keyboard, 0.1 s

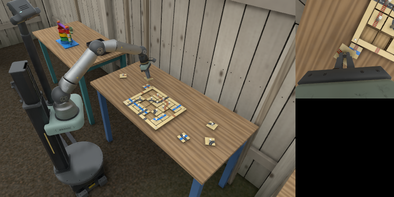R 4 944 1410, 23 97 -7, -32 1 -95, 10. Base. Camera 1809, 0 64 77, 100 0 0

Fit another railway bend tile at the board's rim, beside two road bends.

> a3 s26 q1 x10
